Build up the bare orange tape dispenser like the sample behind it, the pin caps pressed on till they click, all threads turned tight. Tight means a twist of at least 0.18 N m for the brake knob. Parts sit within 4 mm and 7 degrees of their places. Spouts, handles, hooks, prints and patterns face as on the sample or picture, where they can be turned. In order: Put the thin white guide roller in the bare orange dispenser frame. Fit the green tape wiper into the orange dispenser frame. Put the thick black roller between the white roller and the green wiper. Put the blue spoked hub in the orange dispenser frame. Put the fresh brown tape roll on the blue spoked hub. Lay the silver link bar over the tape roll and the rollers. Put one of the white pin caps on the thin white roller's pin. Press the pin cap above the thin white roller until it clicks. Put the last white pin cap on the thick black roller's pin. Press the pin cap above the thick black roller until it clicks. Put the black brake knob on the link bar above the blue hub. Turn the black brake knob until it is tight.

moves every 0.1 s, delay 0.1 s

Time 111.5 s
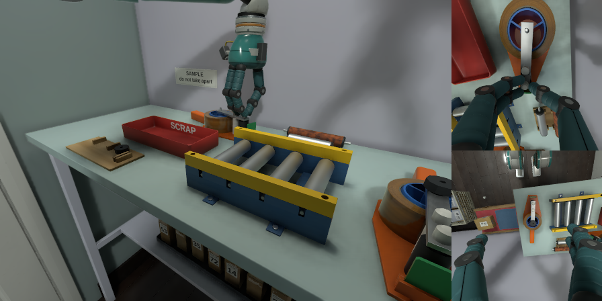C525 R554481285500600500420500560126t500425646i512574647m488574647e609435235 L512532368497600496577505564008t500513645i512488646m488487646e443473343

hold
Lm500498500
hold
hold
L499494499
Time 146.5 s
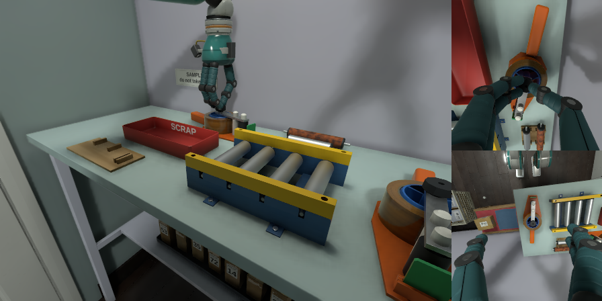C525 R554482285500600500420500560126t500425646i512574647m488574647e609436235 L497531383501600500579499561007t500512642i512488645m488487645e435470342

L501511498499556500500
L501511497499556500500
L501511497499552500500
L500511497499533500500
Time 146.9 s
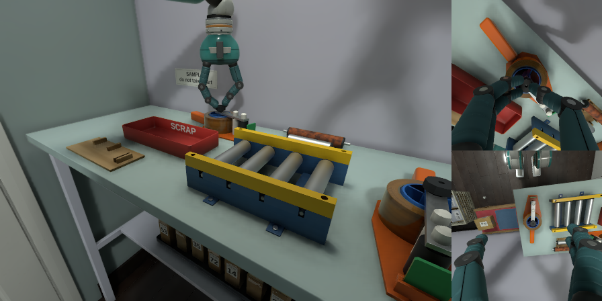C525 R554481285500600500420500560126t500425646i512574647m488574647e609436235 L498531383501600500597499475007t500512642i512488645m488487645e435470342

L500511497499512501500
hold
hold
hold
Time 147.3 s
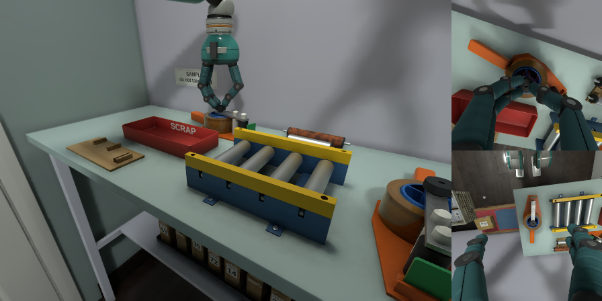C525 R554481285500600500420500560126t500425646i512574647m488574647e609436235 L498531383500600501594500465007t500511642i512487645m488487645e435470342

L500511497499521500500
L499511497499542500500
L499511497499549501500
L499511497499549501500
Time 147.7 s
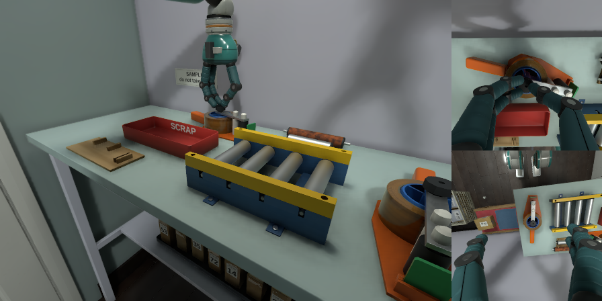C525 R554481285500600500420500560126t500425646i512574647m488574647e609436235 L498531383501600501560500420007t500511642i512487645m488486645e435470342

L498511497499550501500
L498511498499550501500
L497511498499550501500
L497511498500546501500
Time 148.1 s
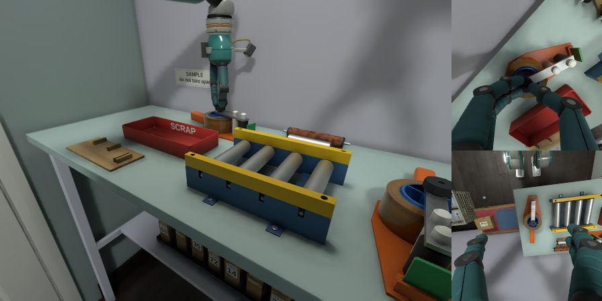C525 R554481285500600500420500560126t500425646i512574647m488574647e609436235 L498531383500600500490500400007t500511642i512487645m488486645e435470342

L497511499500529501500
hold
L498511499499502501500
hold
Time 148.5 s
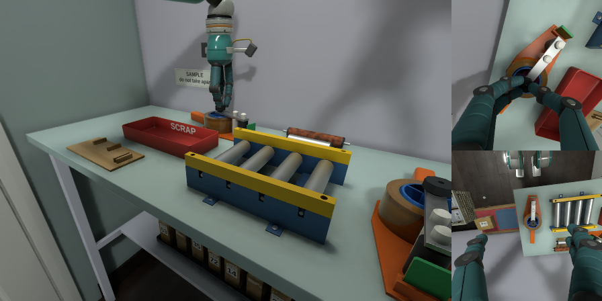C525 R554481285500600500420500560126t500425646i512574647m488574647e609436235 L498531383500600501473501404007t500511642i512487645m488486645e435470342

hold
L497507499t500479489i500518492m500520491
L497503499t500492496i500507496m500508496
L498502499t500508502i500493500m500494500
Lt500514503i500488501m500489501
L499502500t500516504i500486503m500488502
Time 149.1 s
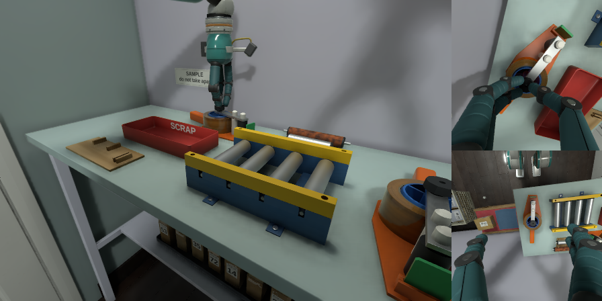C525 R554481285500600500420500560126t500425646i512574647m488574647e609435235 L497530382500600500473500404010t500512642i512486644m488484645e434470341

Lt500517504i500490502
Lt500508502i500497501m500497501
L500500500500496500500t500501500
L501501500500476500500t500497500m500501500e501498500
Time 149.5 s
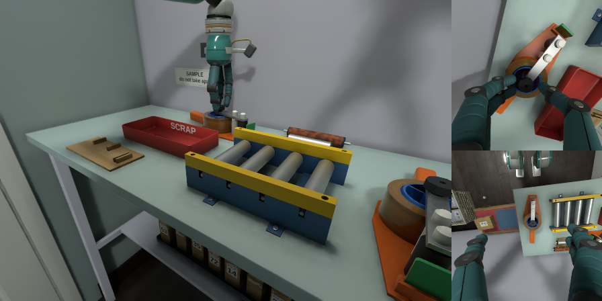C525 R554481285500600500420500560126t500425646i512574647m488574647e609435235 L497531382499600500474500403037t500529646i512475647m488475647e434470341

L502501500500454500500t500497499
L502500500500445500500
L501501500499443500500
L501500500500443500500
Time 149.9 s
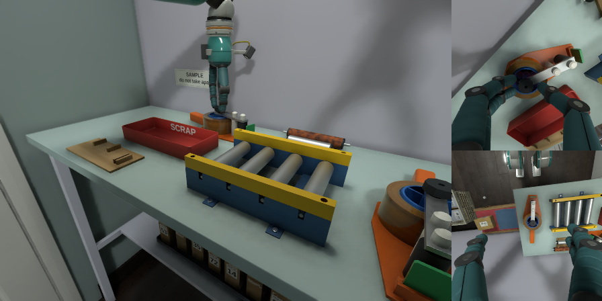C525 R553479285500600500420500560126t500425646i512574647m488574647e608433235 L497529382500600499550499414033t500526645i512475647m488475647e434467341

L501500500500443501500
L500500501500442501500
L500501501500442500500
L500501501500443500500
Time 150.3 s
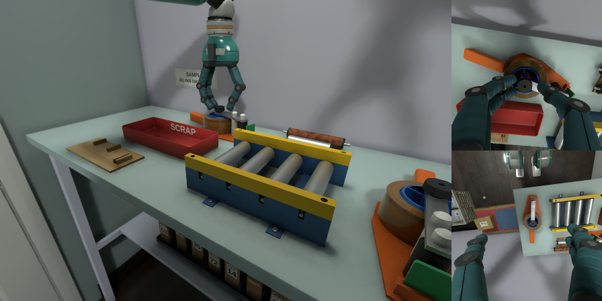C525 R553479285500600500420500560126t500425646i512574647m488574647e608433235 L497529382500600500596500472033t500526645i512475647m488475647e434468341

L500500501500443500500e499497500
L500500501499443500500
L499500501499443500500
L499500500500442501500
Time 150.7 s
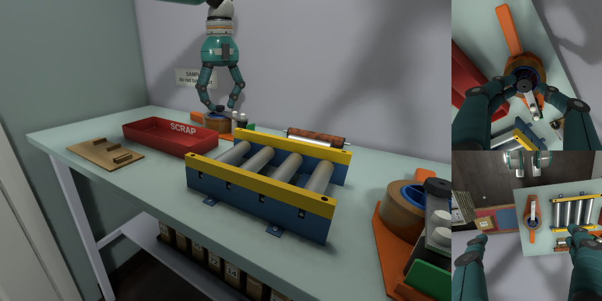C525 R554482285500600500420500560126t500425646i512574647m488574647e609436235 L498531383501600500577499563033t500526645i512475647m488475647e435470341

L499500500500443501500
L500500500500443500500
L499500500500443500500
L499500500499443500500
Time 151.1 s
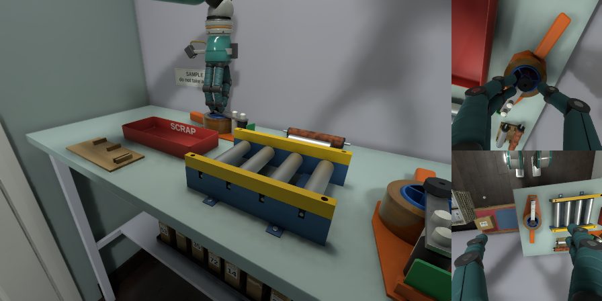C525 R554482285500600500420500560126t500425646i512574647m488574647e609436235 L498531383501600501512499599033t500526645i512475647m488475647e434470341

L499500500499443501500
L499501500500442501500
L499500500500442500500
L499500499500443500500
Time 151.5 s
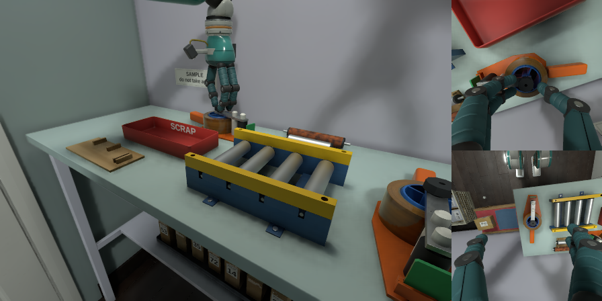C525 R554482285500600500420500560126t500425646i512574647m488574647e609436235 L497531383500600501432500573033t500526645i512475647m488475647e434471341

L500500499500443500500t500496500i500504500m500504500e501497501
L500500499500443500500t500494498i500505498m500506498
L500500499500446500500t500497500i500504500m500504500
L500501500499466500500t500491500i500505500m500505500
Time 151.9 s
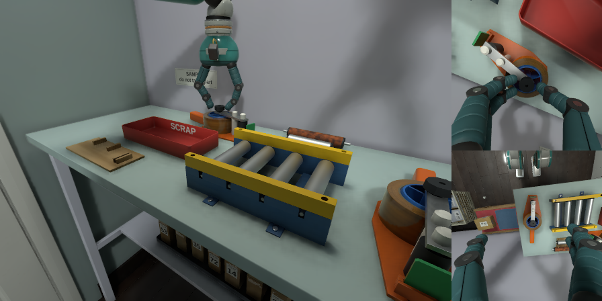C525 R554482285500600500420500560126t500425646i512574647m488574647e609436235 L497531382500600501400500496026t500522645i512479646m488479646e434470341

L500500500t500492501i500508501
L500500500t500496500i500505500m500505500
Lt500503500i500501500m500505500
Lt500494498i500506498m500504499
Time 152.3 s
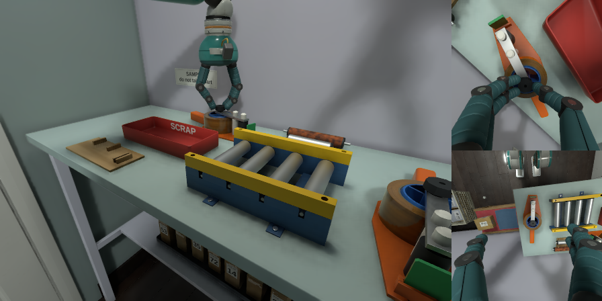C525 R554482285500600500420500560126t500425646i512574647m488574647e609436235 L497531382500600500403500477019t500519646i512483647m488484647e434471341

Lt500480492i500515494m500512495
Lt500473488i500519492m500516493
L500500500500504500500t500476489m500516493
L500503500500524500500t500478489
L501505501501546500500t500480490i500517493m500515493
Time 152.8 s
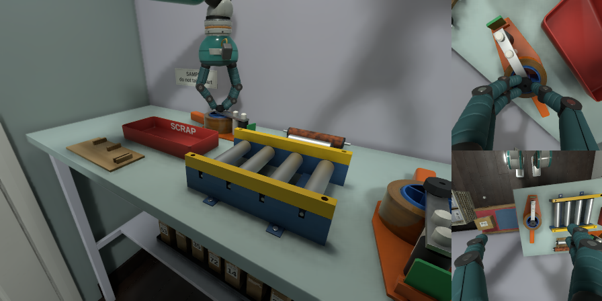C525 R554482285500600500420500560126t500425646i512574647m488574647e609436235 L497532383500600500400500492014t500515645i512484646m488484646e434471341

L501506501500557500500t500479490
L501507501500559500500t500477488i500519492m500517493
L501507501500559500500t500473486i500521491m500519492
L501507500500555500500t500471484i500523490m500521491
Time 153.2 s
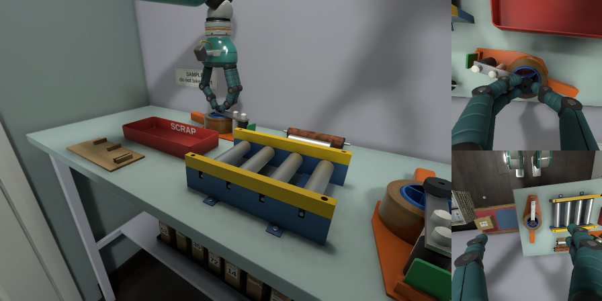C525 R554482285500600500420500560126t500425646i512574647m488574647e609436235 L497532383500600501429500571014t500515645i512484646m488485646e434471341

L500507500500535500500i500524490
L500506500500513500500
Lt500471484
hold
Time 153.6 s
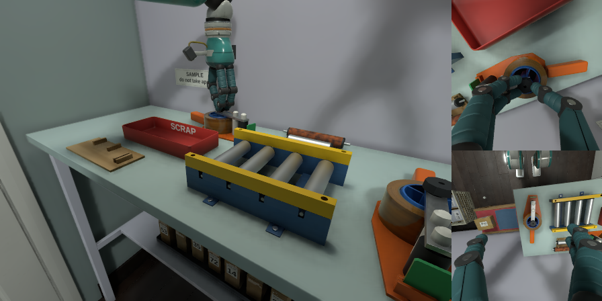C525 R554482285500600500420500560126t500425646i512574647m488574647e609436235 L497532383501600501455500589013t500515645i512484646m488485646e434471341

hold
L501506499500524501500
L501506499500548501500
L501506499500556500500
L501507499499557500500
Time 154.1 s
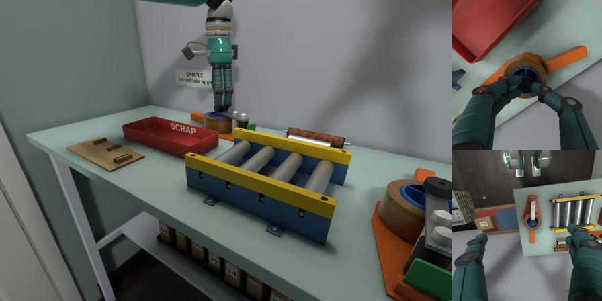C525 R554482285500600500420500560126t500425646i512574647m488574647e609436235 L497532383501600501498499600013t500515645i512484646m488485646e434471341

L501506499500557500500
L500506499500553500500e500498500
L500506499500534500500
hold
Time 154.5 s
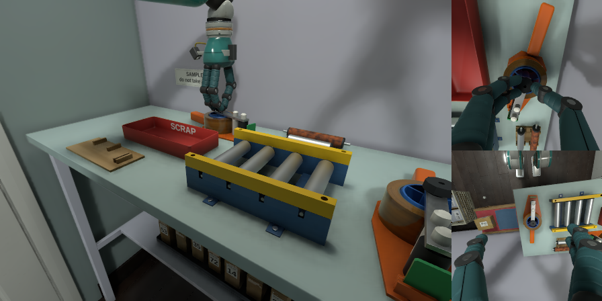C525 R554482285500600500420500560126t500425646i512574647m488574647e609435235 L498532383501600500572499570013t500515645i512484646m488485646e435470341

hold
hold
hold
L499506499500524500500
L500507499500548500500
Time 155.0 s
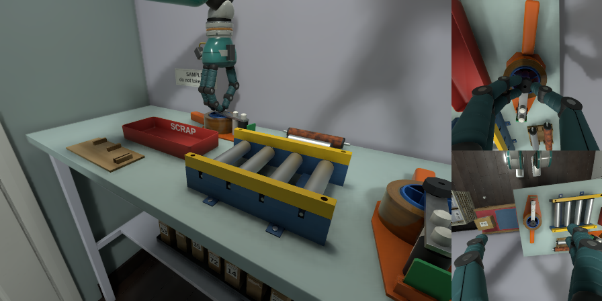C525 R554482285500600500420500560126t500425646i512574647m488574647e609436235 L498532383501600500576499565013t500515645i512484646m488485646e435470341

L500507499500556500500
L499506499500557500500
L499506499500558500500
L499507499500554500500
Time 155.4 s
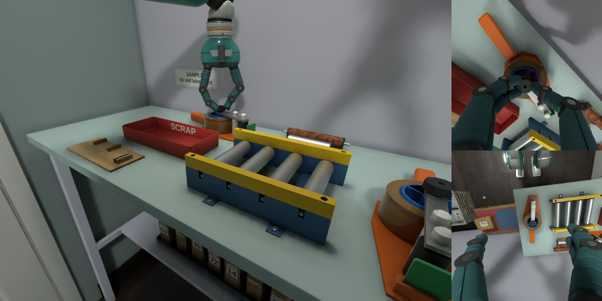C525 R554482285500600500420500560126t500425646i512574647m488574647e609436235 L498532383501600500597499476013t500515645i512484646m488485646e435470342

L499506499500533501500
L499506500499512501500
hold
hold
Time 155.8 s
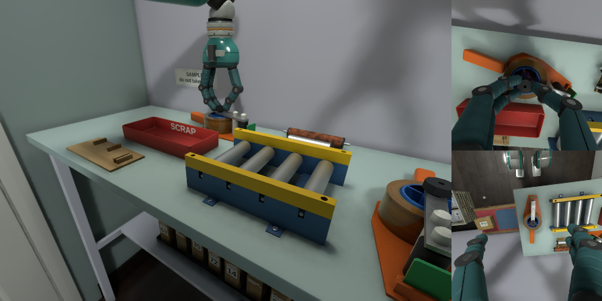C525 R554482285500600500420500560126t500425646i512574647m488574647e609436235 L498532382500600500586500449013t500515645i512484646m488485646e435471342

L499506500500500500500
hold
hold
L499506500499524500500
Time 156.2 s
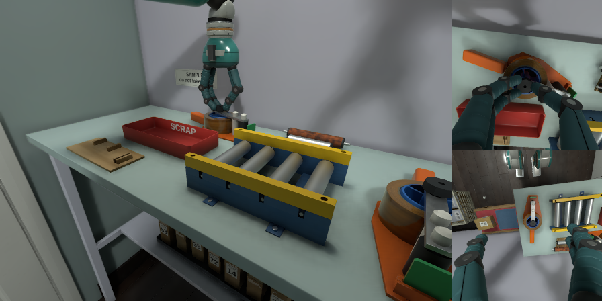C525 R554482285500600500420500560126t500425646i512574647m488574647e609436235 L498532382500600500586500449013t500515645i512484646m488485646e435470341

L498507499499548500500
L498507499500557500500
L498506499500558500500
L498506500500558500500
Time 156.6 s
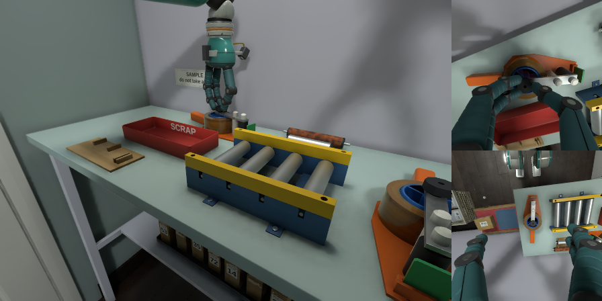C525 R554482285500600500420500560126t500425646i512574647m488574647e609436235 L498532382500600500535500406013t500515645i512484646m488485646e434470341

L498506500499554500500
L498506500499534501500e502498501
hold
hold
